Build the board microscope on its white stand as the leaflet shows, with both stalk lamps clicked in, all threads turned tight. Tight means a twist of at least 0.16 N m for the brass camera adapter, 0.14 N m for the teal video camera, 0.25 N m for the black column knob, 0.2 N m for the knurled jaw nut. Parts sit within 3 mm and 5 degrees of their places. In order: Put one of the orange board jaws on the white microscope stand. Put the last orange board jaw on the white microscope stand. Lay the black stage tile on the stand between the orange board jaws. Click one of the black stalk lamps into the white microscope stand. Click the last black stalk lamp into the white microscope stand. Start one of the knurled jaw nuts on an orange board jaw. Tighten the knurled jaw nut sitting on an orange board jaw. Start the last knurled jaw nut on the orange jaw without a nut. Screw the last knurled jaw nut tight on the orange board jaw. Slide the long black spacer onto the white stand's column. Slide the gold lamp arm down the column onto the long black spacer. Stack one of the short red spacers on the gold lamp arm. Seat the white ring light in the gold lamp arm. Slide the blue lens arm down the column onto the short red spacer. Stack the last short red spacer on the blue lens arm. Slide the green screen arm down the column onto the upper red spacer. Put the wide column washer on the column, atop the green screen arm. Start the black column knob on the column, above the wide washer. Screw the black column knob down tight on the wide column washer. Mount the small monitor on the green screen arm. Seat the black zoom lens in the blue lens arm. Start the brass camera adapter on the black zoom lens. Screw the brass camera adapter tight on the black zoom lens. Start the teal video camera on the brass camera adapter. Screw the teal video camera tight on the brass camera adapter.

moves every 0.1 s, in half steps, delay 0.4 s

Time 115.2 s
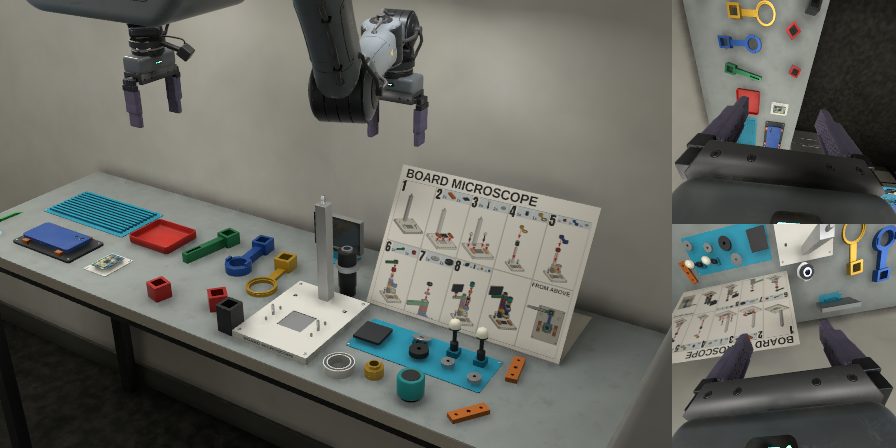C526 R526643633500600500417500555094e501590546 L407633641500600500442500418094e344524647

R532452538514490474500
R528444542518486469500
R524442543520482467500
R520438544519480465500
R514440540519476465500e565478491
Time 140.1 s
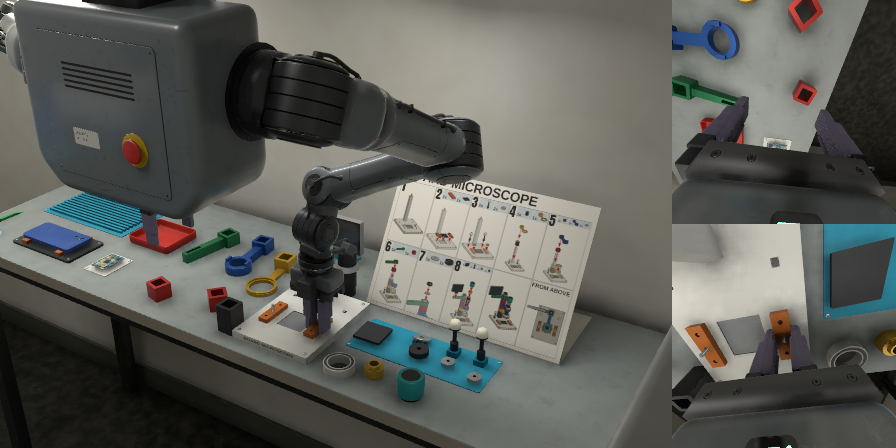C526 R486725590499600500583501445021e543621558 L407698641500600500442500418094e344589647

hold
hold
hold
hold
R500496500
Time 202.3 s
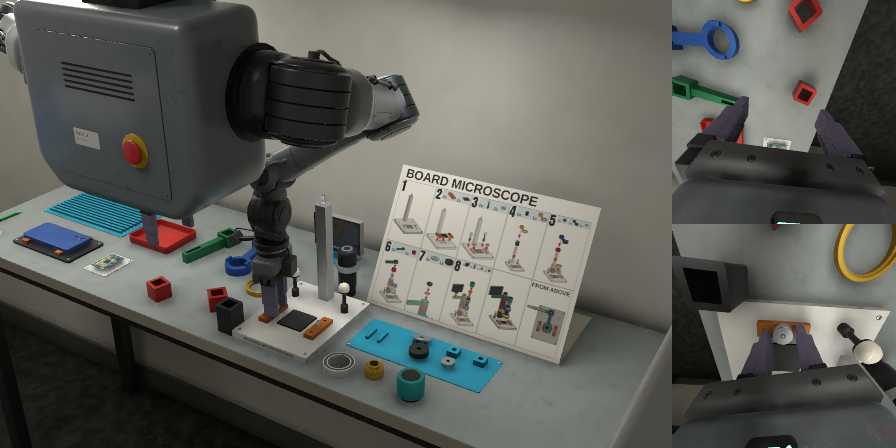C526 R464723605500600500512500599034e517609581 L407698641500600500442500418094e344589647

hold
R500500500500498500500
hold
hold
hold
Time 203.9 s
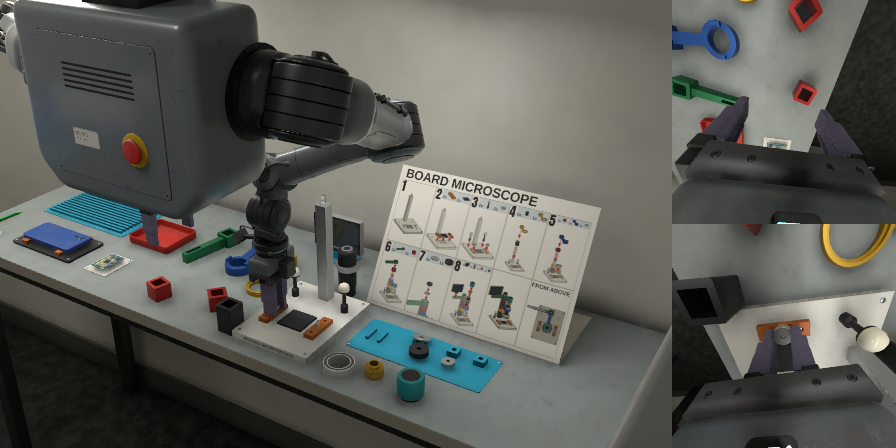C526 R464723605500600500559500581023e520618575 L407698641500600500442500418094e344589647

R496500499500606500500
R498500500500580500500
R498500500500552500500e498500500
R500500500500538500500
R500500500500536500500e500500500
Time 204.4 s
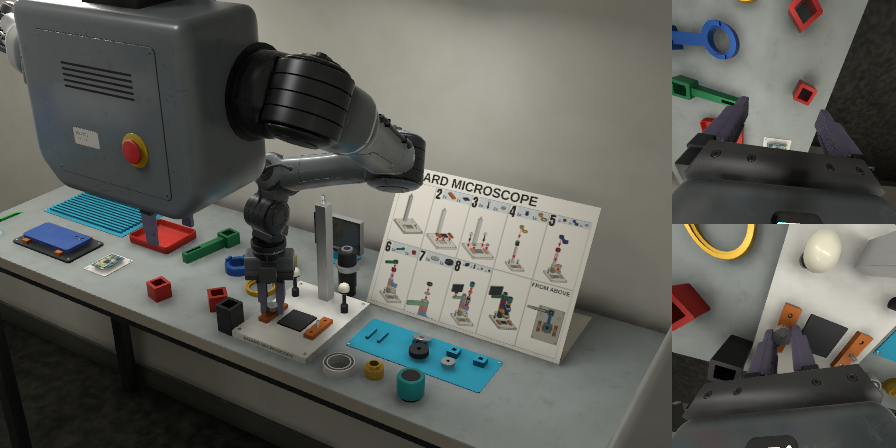C526 R462723604500600500599500486023e521629568 L407698641500600500442500418094e344589647

R500500500500538500500
R500500500500538500500e500498502
R500500500500542500500e501492506
R500500500500548500500
R498500500500552500500e497506496
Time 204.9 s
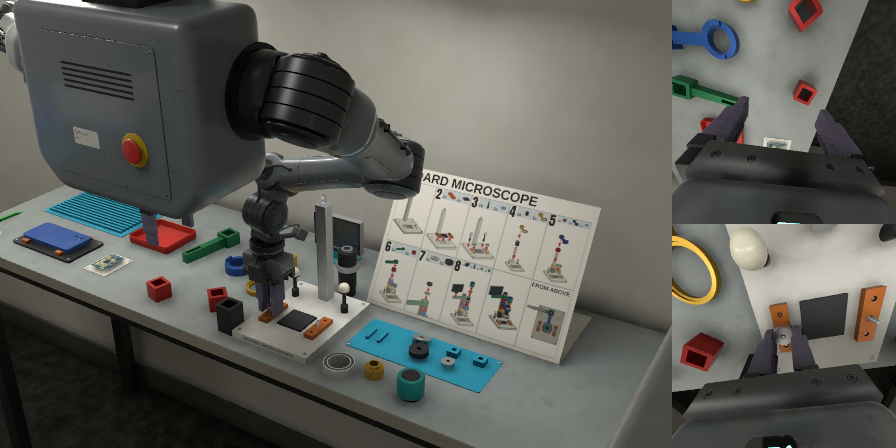C526 R462723604500600500581500442023e520631567 L407698641500600500442500418094e344589647

R500500500500552500500e499496504
R500500500500550500500
R500500500500548500500
R500500500500538500500e500502498
R502500498500496500500e500500500
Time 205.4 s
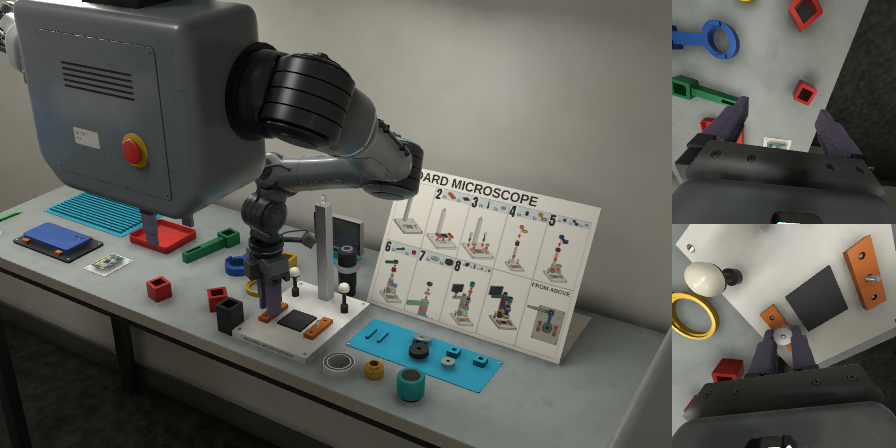C526 R461723605500600500548500412023e520631567 L407698641500600500442500418094e344589647

R502500498
hold
hold
hold
R500500500500530500500e499490508
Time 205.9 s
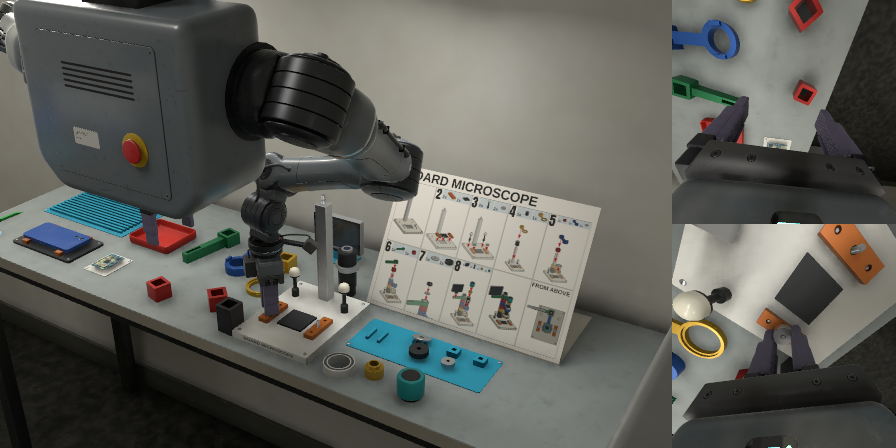C526 R461723605500600501527501404023e519632566 L407698641500600500442500418094e344589647

R500500502500558500500
R500500502500546500500
hold
hold
hold
R500500498500504500512
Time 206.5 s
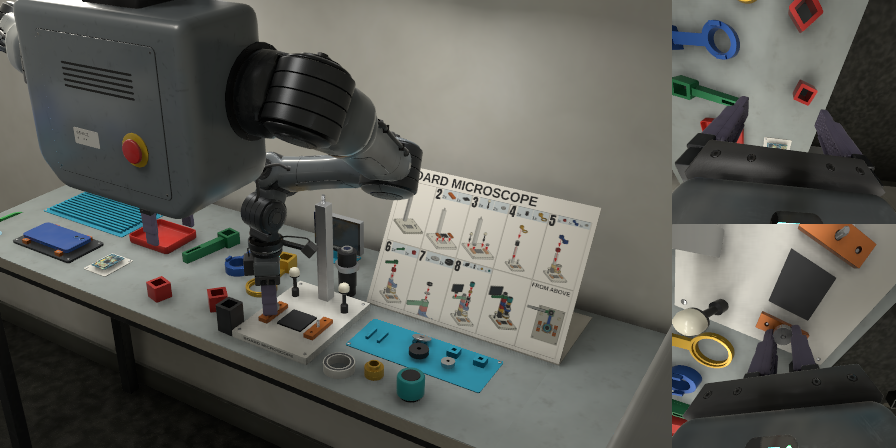C526 R461723606500600501501501400024e519632567 L407698641500600500442500418094e344589647

hold
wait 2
R500500500
hold
R500490502e503488510 L509504489495500495468
R502474500e508472517 L524512468488500484500
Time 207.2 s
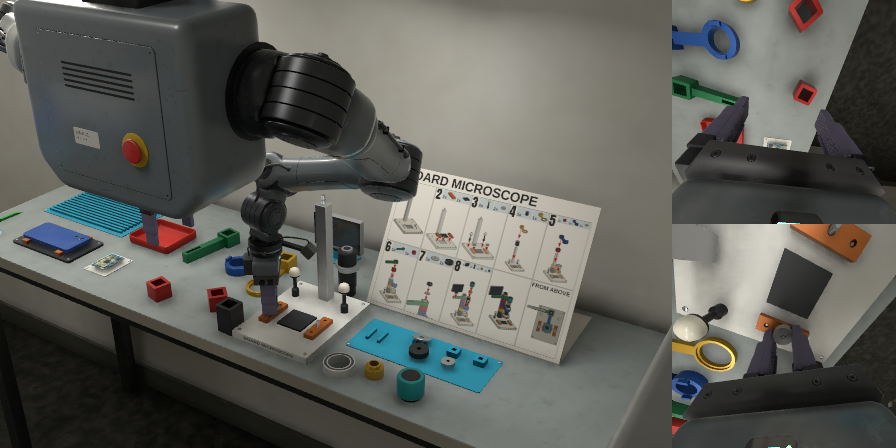C526 R461723606500600501499501400032e519632566 L407698641500600500442500418094e344589647

R515468492500492500500e525458517 L541520444479500469500
R538472481500480500500e546452510 L559528419470498456500
R564482467498468500513e567458489 L571530403464498446500
R589488455498458500500 L575528401464498444500
R602494447500450500500 L573524405466500448500
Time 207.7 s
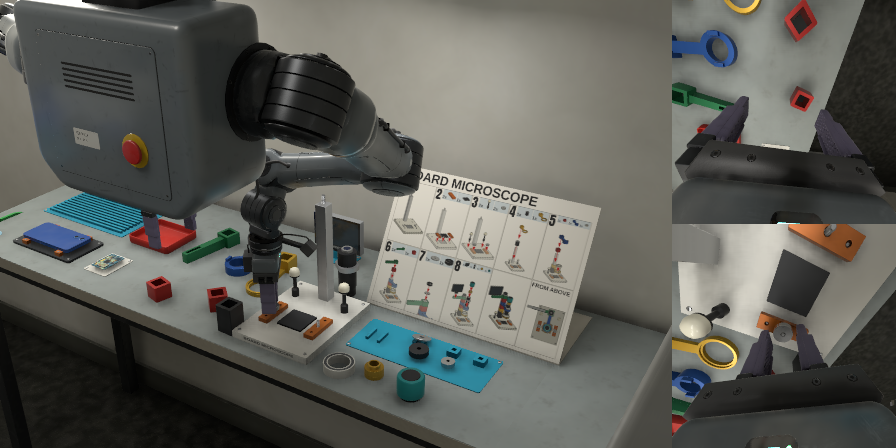C526 R461721606500600501498501400036e520629568 L409699638506600496442500418094e343590646

R607500444500444500500 L572520411469500454500
R609506444500442500500 L570512422474500461500
R607510444500444500500 L562506441482502472500
R608510446500444500500e569460430 L547504459490502483500
R610510446500444500500e561458429 L527506478495500491500e523520505
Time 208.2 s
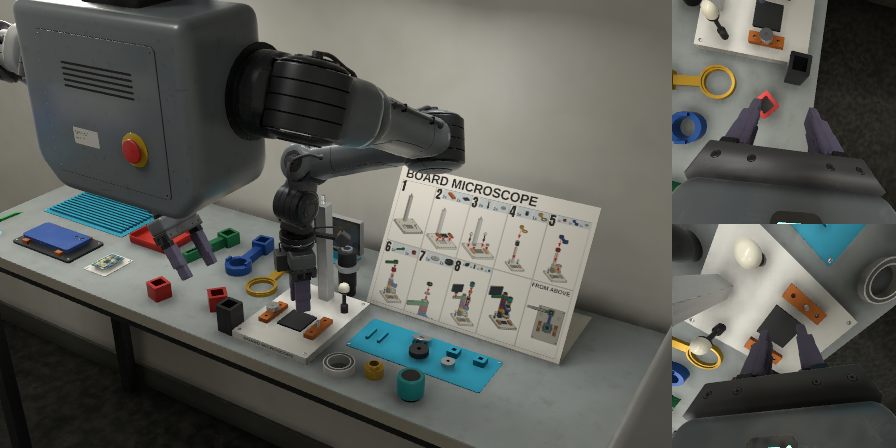C526 R483716594500600501537501407048e544616559 L430707611551578464443500418062e340602642

R608510446500444500500 L513506490
R607510444500442500500
R606510447500444500500
R602510449500446500500
R591510455500452498500e522484426
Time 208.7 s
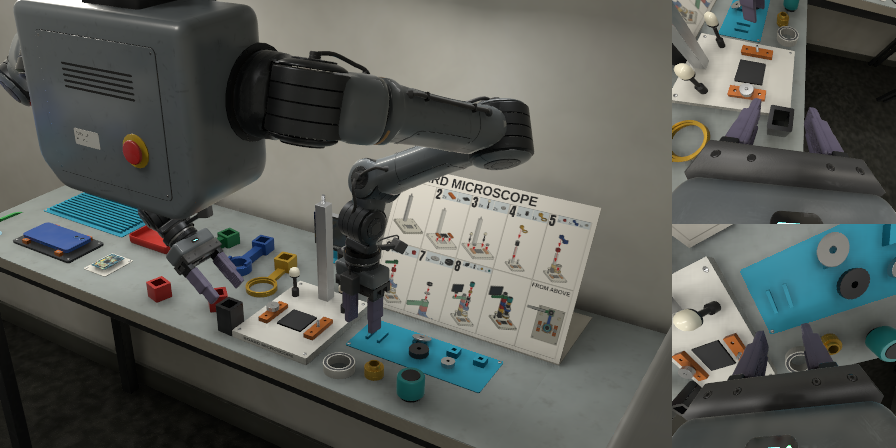C526 R511718580500600501576500435049e560608542 L442709599564562455442500418062e347610643

R572510464500462498500e514494439
R549512473500474500500e506504457
R528512486500484500500e501510476
R511508494e498510488
hold
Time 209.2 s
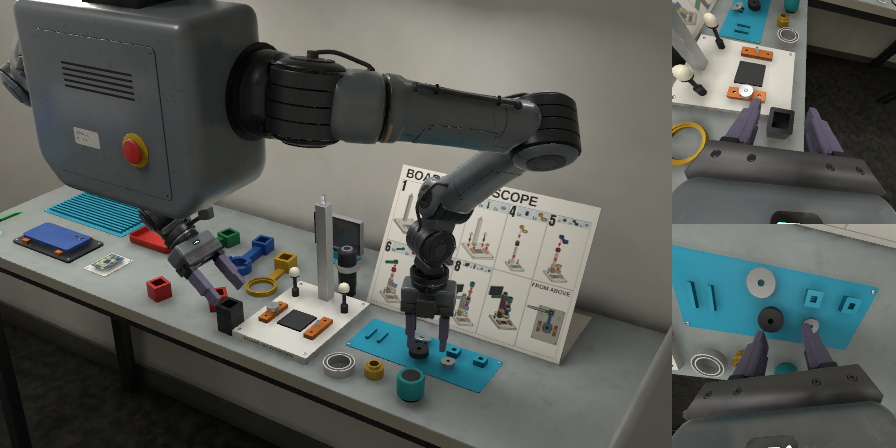C526 R541721564500600500599500484049e570600517 L442709598564562455443500418062e347610644

R500502500
hold
hold
R498512502
R500526502
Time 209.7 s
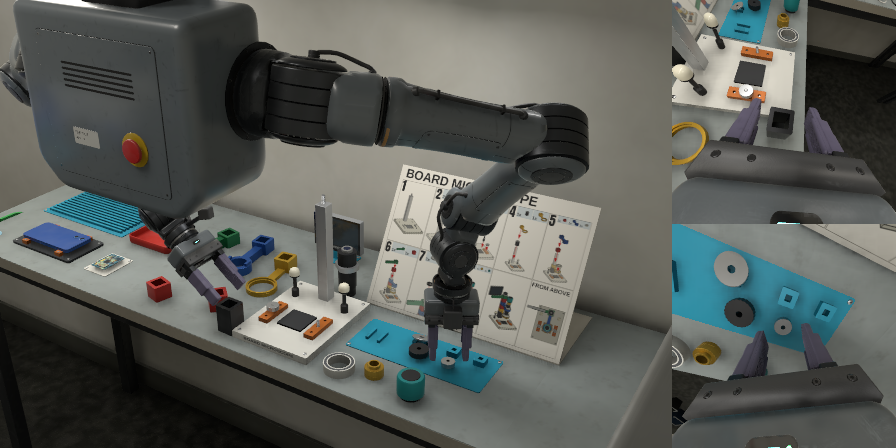C526 R546723561500600500600500494049e570602513 L442709598564562455443500418062e347610644

R500526500
R500520500
hold
R500502500
R500500498500500500467
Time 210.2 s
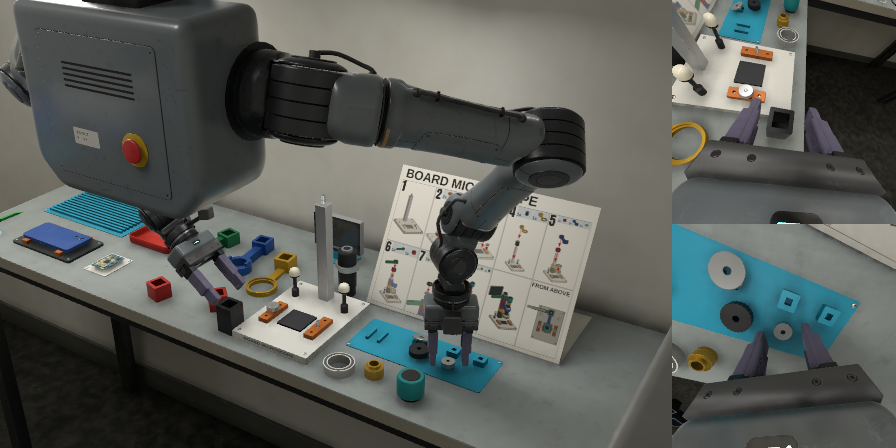C526 R546727562500600500600500494049e570603514 L442709598564562455442500418062e347610644

hold
R500500500
hold
hold
hold
hold
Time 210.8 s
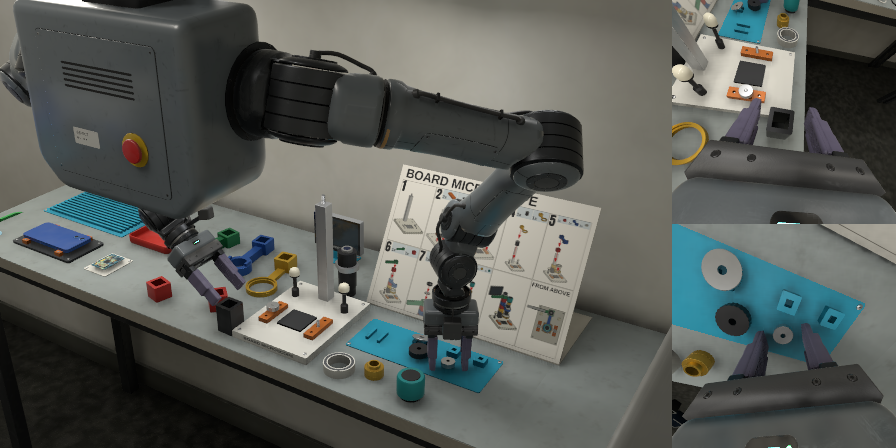C526 R546729562500600500600500494048e569605515 L442709598564562455442500418062e347610644

hold
R500486500500498500490 L500514500500502500500
R496472503500496500500 L500528500500504500500
R483464508500482500500 L502538500
R464466515500464500500 L500542502
R449474523500448500500 L498534502
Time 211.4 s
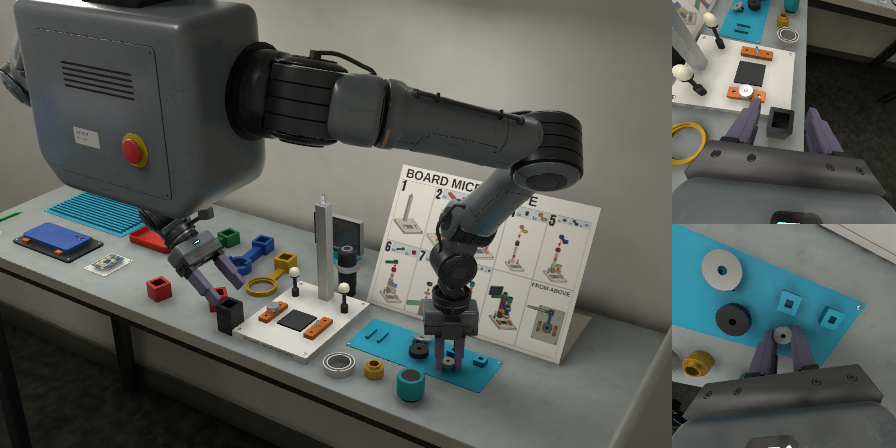C526 R546729562500600500600500495023e569605515 L442710598564562455442500418062e347610644

R439482529498440500500 L500520500500500500467
R438488531500438500500 L500510500
R438492531500436500500e485496565
R437494529500436500500
R438494531500438500500
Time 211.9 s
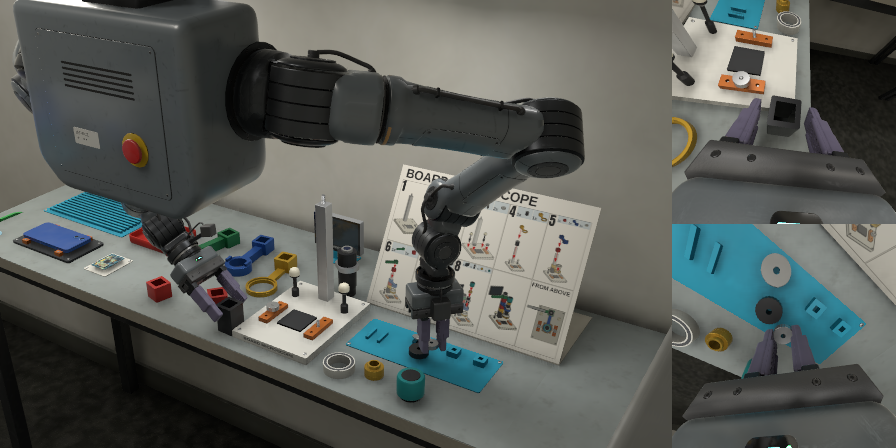C526 R537720566500600500596500526023e570601518 L442719598564562454441500419062e352616643

R438494531500438500500
R438494531500436500500
R438494531500436500500
R438494531500438500500
R438496531500438500500
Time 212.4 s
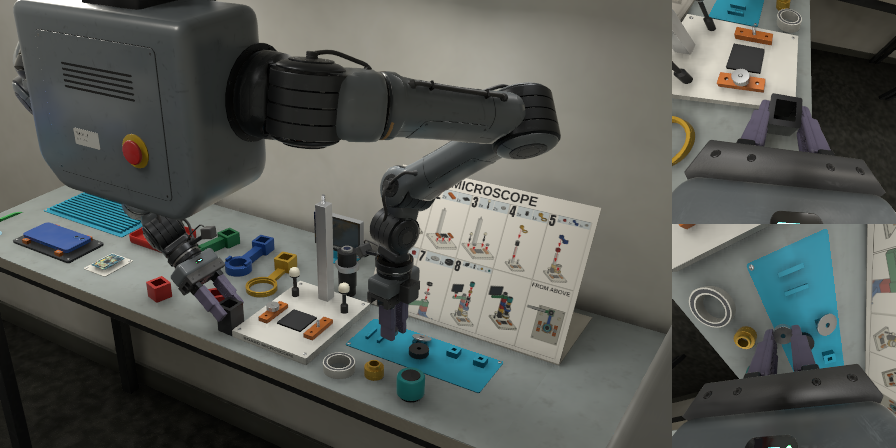C526 R520718574500600500563500577023e565601536 L442720598564562454441500419040e352617643

R437498529498436500500
R437496529500436500500e448490564
R440492531500438500500
R445496528500446500500
R452502521500456500500
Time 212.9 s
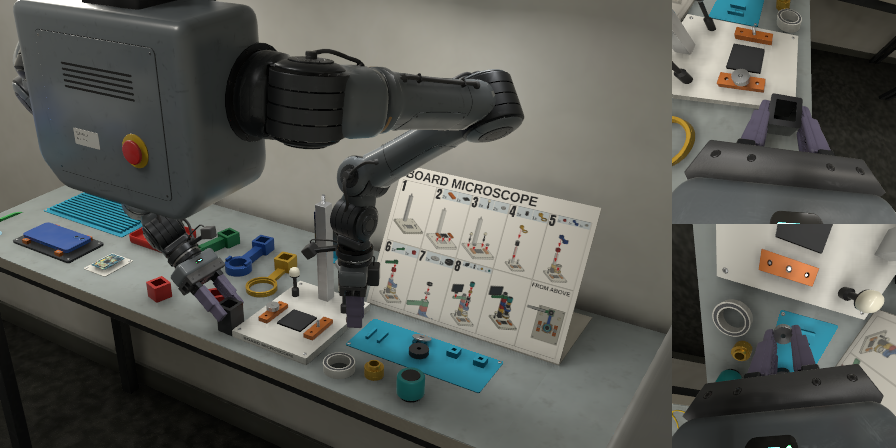C526 R500717584500600500500500600023e552601558 L442720598564562454441500419040e352617643

R473510512500474502500
R491514505500490502500
R500510500500498500500
L500500500
hold
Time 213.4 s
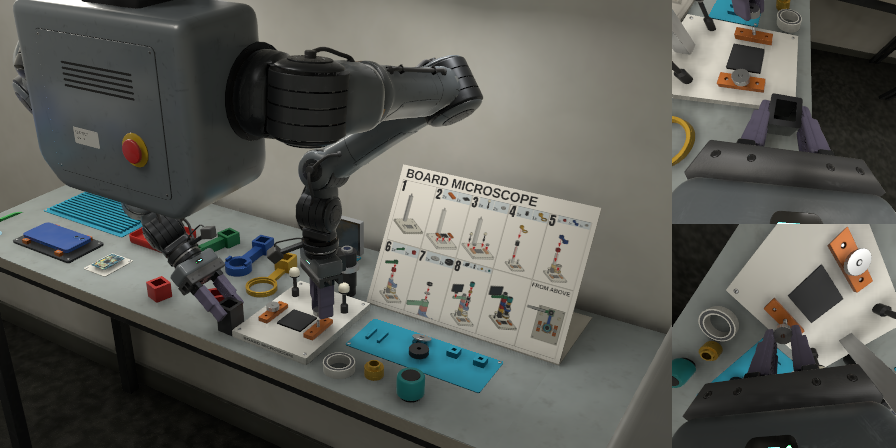C526 R487717591500600500456500590023e540600570 L442720598563562454441500419040e353617643

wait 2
R500500500
R500504500
R500508500
R498510500
R500508500
R500508500
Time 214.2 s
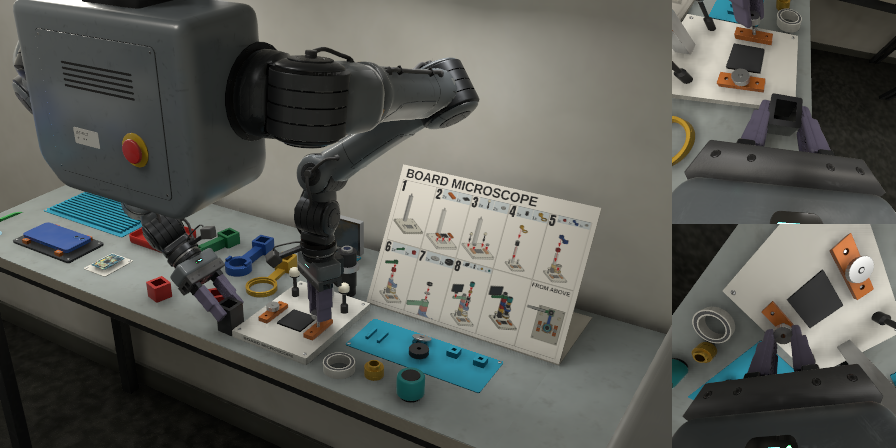C526 R487718591500600500455500589023e540601570 L442720598564562454441500419040e352617643

R500510500
R500510498
R500510500
R500506500
R500500500
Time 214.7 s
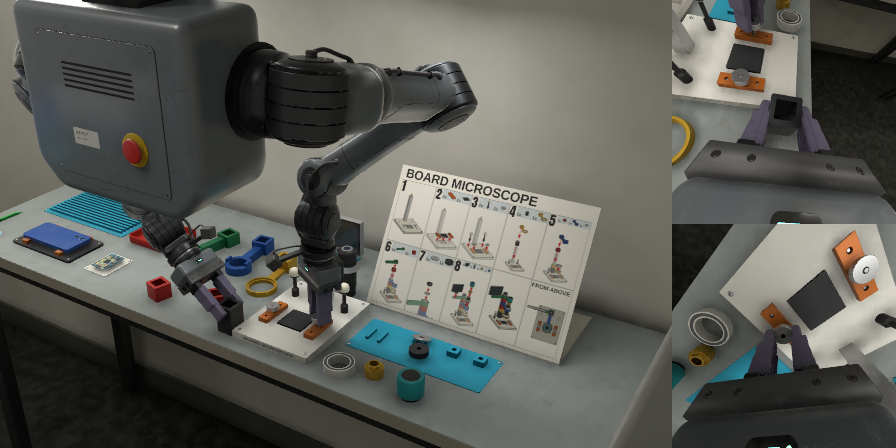C526 R487721591500600500455500589023e539603570 L442720598564562454441500419040e352617643

hold
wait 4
R500500498500548500500
R501500496500598500500
R499500496500616500500
R499500496500616500500
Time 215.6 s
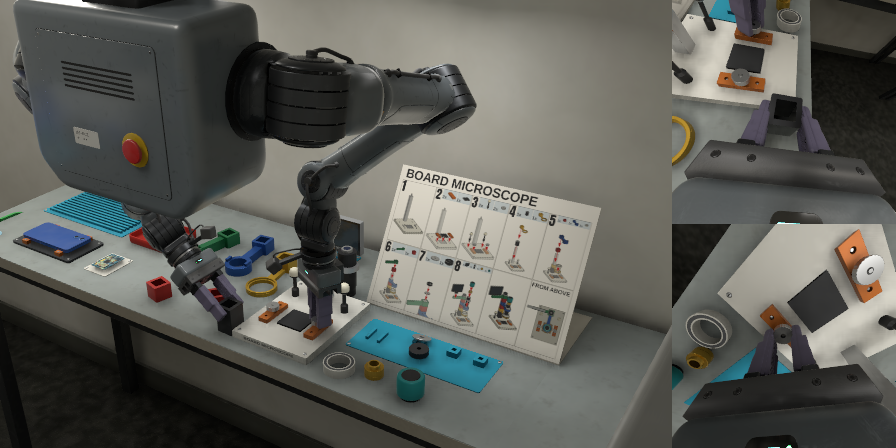C526 R487722591500600500455500589023e539603570 L442720598564562454441500419040e352617643

R497500496500616500500
R497500496500616500500
R495500497500616500500
R496500499500616500500
R494500499500616500500
